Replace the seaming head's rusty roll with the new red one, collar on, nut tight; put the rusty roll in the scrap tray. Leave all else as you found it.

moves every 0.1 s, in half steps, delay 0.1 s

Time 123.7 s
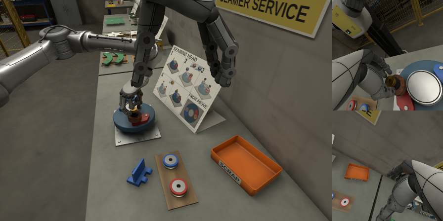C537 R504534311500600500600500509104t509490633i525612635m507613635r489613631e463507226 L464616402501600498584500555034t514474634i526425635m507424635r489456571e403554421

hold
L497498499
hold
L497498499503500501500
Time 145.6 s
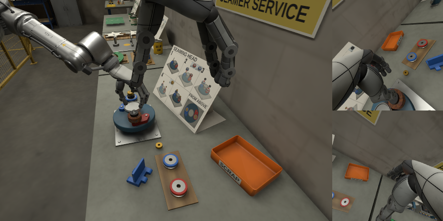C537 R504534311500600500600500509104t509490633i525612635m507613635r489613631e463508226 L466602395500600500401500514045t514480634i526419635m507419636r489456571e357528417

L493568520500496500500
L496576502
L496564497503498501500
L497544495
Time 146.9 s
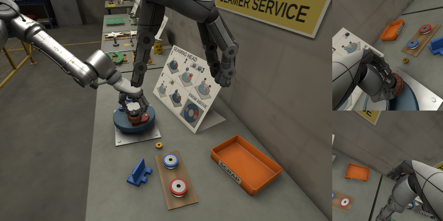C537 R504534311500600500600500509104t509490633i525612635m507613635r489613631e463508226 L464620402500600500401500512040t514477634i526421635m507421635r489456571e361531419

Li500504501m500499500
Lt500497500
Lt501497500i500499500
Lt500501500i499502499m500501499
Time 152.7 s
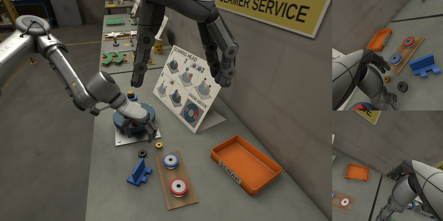C537 R504534311500600500600500509104t509490633i525612635m507613635r489613631e463508226 L472623374500600500401500516066t512490634i526408636m507407636r489456570e374541423

L481422558
L480428565
L478432569
L478436569e452474483
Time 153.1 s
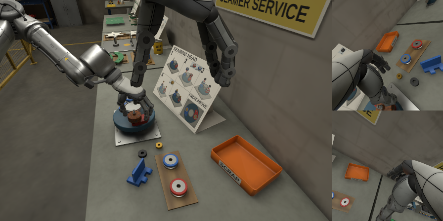C537 R504534311500600500600500509104t509490633i525612635m507613635r489613631e463508226 L468607388500600500401500516067t512491634i526408636m507407635r489456571e361529419

L479470566
L481514558
L486552537
L496568514
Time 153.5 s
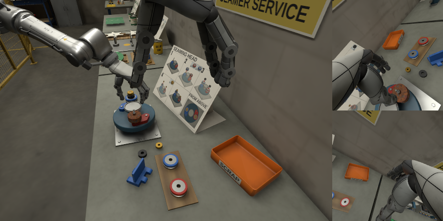C537 R504534311500600500600500509104t509490633i525612635m507613635r489613631e463508226 L464603400500600500401500516067t512491634i526408636m507407635r489456571e355527417

L498568501
L496556497
L495544496
L496536497
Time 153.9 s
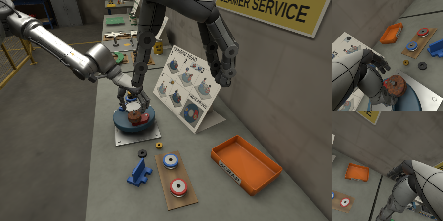C537 R504534311500600500600500509104t509490633i525612635m507613635r489613631e463508226 L464618402499600500401499516067t512491634i526408636m507407635r489456571e360530419

L498528496
L498518496
L498510496
hold
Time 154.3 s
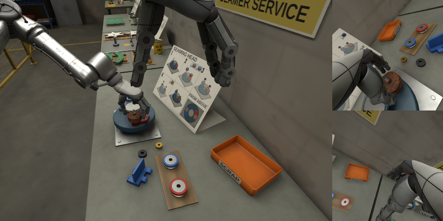C537 R504534311500600500600500509104t509490633i525612635m507613635r489613631e463508226 L464624402500600500401500516067t512491634i526408636m507407635r489456571e362532420

hold
hold
Lt501497500i500502500m500503500
Lt501495500i500504500m500505500
Lm500505500
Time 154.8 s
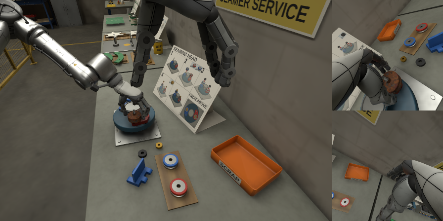C537 R504534311500600500600500509104t509490633i525612635m507613635r489613631e463508226 L464624402500600500401500516062t512489634i526410636m507410635r489456571e362532420

Lt501496500i500504500m500505500
Lt501496500i500505500m500505500
Li500505500m500505500
Lt500501500i500505500m500505500
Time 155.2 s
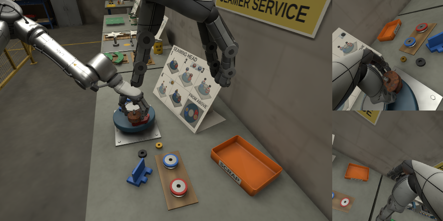C537 R504534311500600500600500509104t509490633i525612635m507613635r489613631e463508226 L464624402500600500401500516054t513486634i526415636m507415635r489456571e362532420

Li500506500m500500499
Lt500493499i499503499m500503499
L497498499t502477497i499509499m500509498r500500497
Lt503465492i498515497m499515496
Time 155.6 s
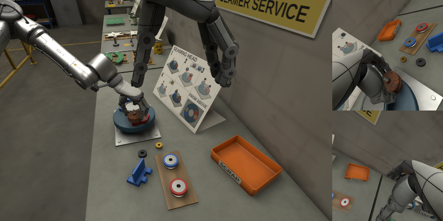C537 R504534311500600500600500509104t509490633i525612635m507613635r489613631e463508226 L464624402500600500401500516052t513486634i526417636m507417635r489456571e362532420

Lt503463491i498517497m499517496r500500497
L499494498t503463490i498520496m499519495r500500497
L499474498t503464491r500500497
L498450496t503464490r500500497
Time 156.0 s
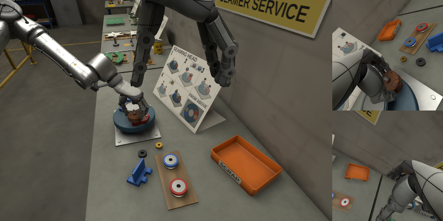C537 R504534311500600500600500509104t509490633i525612635m507613635r489613631e463508226 L464622402500600500401500516049t513483634i526418636m506418635r489456566e361532419

L496428497t503463490r500499497
L502420495t503463490r500499497
L527434483t503463490r500499497
L559458471t503463490
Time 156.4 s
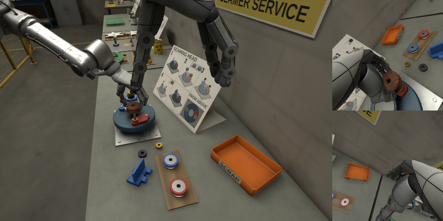C537 R504534311500600500600500509104t509490633i525612635m507613635r489613631e463508226 L465610402500600500401500516049t513483634i526418636m506418635r489455563e357528418

L585490464t503463490r500499498
L595510458t503463490
L598520454t503463490r500499499
L595520453t503463490e609562509
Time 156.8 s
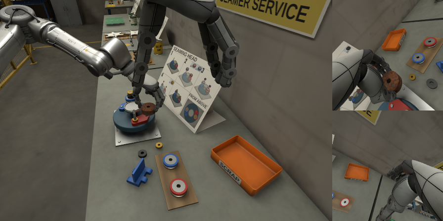C537 R504534311500600500600500509104t509490633i525612635m507613635r489613631e463508226 L486610393499600500401499516049t513483634i526418636m506418635r489454560e378541423

L594520452t503463490
L595518453t503463490
L596522455t503463490
L598522454t503463490
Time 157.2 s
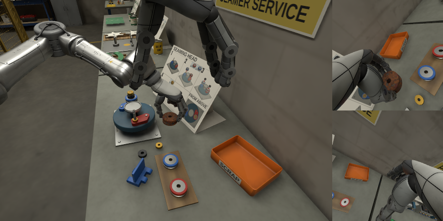C537 R504534311500600500600500509104t509490633i525612635m507613635r489613631e463507226 L507616384499600500401499516049t513483634i526418636m506418635r489454560e400554422

L598520454t503463490
L596520455t503463490e599544460
L596520455t503463490e598538454
L596520455t502463490e597536444
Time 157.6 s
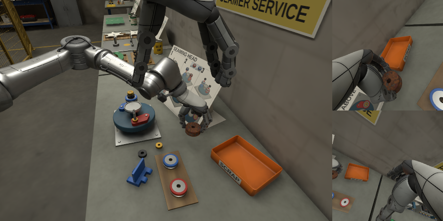C537 R504534311500600500600500509104t509490633i525612635m507613635r489613631e463507226 L526620376498600499401499516049t513483634i526418636m506418635r489454560e416561416

L595522453t502463490e593540436
L596518455t502463490e589536429
L596520455t502463490e591528420
L594520456t502463490
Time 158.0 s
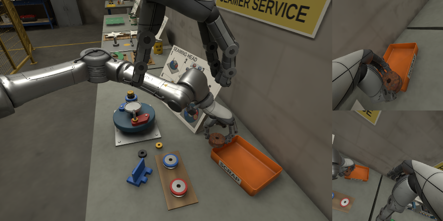C537 R504534311500600500600500509104t509490633i525612635m507613635r489613631e463507226 L547626367498600499401498516049t513483634i526418636m506418635r489454560e436568403

L579516462t502463490
L560510472t502463490
L533502485t502463490
Lt502463490
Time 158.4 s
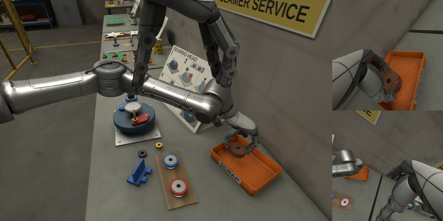C537 R504534311500600500600500509104t509490633i525612635m507613635r489613631e463508226 L563631360498600499401498516049t513483634i526418636m506418635r489454560e451572387

Lt502463490
Lt502463490
Lt502463490
Lt502463490
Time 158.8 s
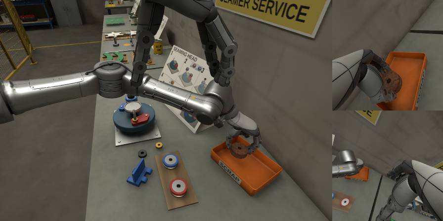C537 R504534311500600500600500509104t509490633i525612635m507613635r489613631e463508226 L563631360500600500401500516049t513483634i526418636m506418635r489454560e452573386

L498506496t502463490
L499528498t502463490
L497544499t502463490
L497548499t502463490
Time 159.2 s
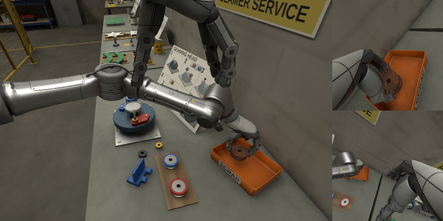C537 R504534311500600500600500509104t509490633i525612635m507613635r489613631e463508226 L563637360499600500401499516049t513483634i526418636m506418635r489454560e452577384

L497540499t502463490
L496528497t502463490
L496512497t502463490
Lt502463490
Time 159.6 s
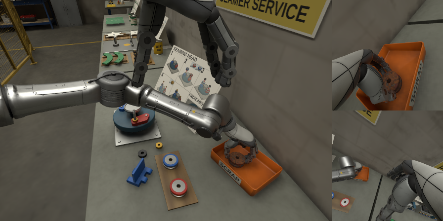C537 R504534311500600500600500509104t509490633i525612635m507613635r489613631e463508226 L564644360499600500401499516049t513483634i526418636m506418635r489454560e452580383

Lt502463490
Lt501463490
Lt501463490m500518495
Lt501463490
Lt501463490
L495494498t501463490
Lt501463490
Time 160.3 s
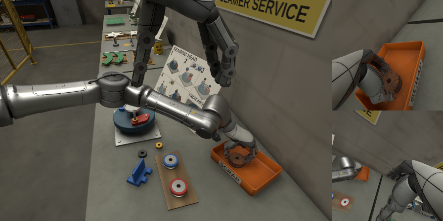C537 R504534311500600500600500509104t509490633i525612635m507613635r489613631e463508226 L564645360500600500401500516049t513483634i526418636m507418635r489454560e452581383

Lt501463490
Lt501463490
Lt501463490
L496496497t500471494i498514497m500514496
Lt500490499i499505499m500505499
Lt500501500i500499500m500499500
hold
Li500499500m500499500
Lt500500499
L496494497t500502500i500497500m500497500
L496480497t499505500i500493500m500494500r500501503
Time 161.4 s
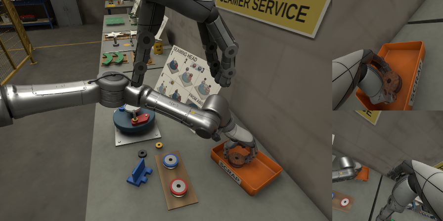C537 R504534311500600500600500509104t509490633i525612635m507613635r489613631e463508226 L563645360500600500401500516054t513486634i527416636m507415636r489454560e452581383

L496462497t499507500i499491500m500491500r500502506e505478497
L496450497t499504500i499494500m500494500r500503507
L493444495t500501500r500501506
L468448483r500500505
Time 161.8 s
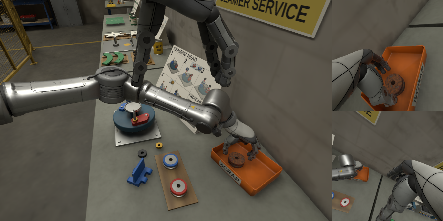C537 R504534311500600500600500509104t509490633i525612635m507613635r489613631e463507226 L563637360500600500401500516069t512492634i526407636m507407636r489457567e452575385

L440452469
L416472457r500500502
L401490451e457492550
L396500447
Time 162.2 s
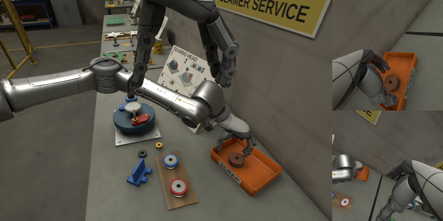C537 R504534311500600500600500509104t509490633i525612635m507613635r489613631e463507226 L553629355501600501401501516068t512491634i526407636m507407636r489456571e445572394

L396502445
L396504445499502503500
L396502447
L396504447
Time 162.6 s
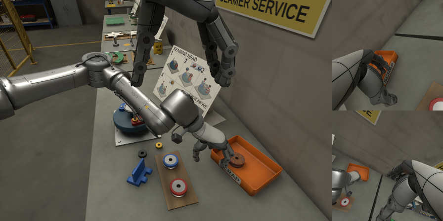C537 R504534311500600500600500509104t509490633i525612635m507613635r489613631e463508226 L528630342501600501401501516068t512491634i526407636m507407636r489456571e433573405

L401508446
L418518458e483510511
L442526468
L467520481
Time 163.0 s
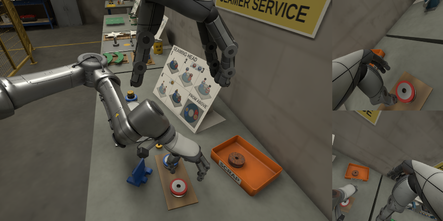C537 R504534311500600500600500509104t509490633i525612635m507613635r489613631e463508226 L510632333501600500401501516068t512491634i526407636m507407636r489456571e429576408

hold
hold
hold
L496512497t500498500m500502500
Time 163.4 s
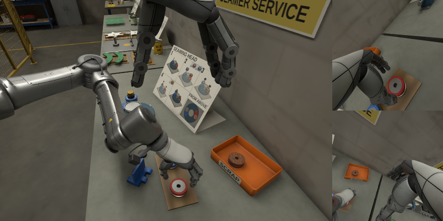C537 R504534311500600500600500509104t509490633i525612635m507613635r489613631e463508226 L507634332500600500401500517068t512491634i526407636m507407636r489456571e429576408

L498526496t500497500
L499534498t501489500i500504500m500505499r500500498
L499532498t500499500i500502500m500501500r500500501
L497528499r500500501
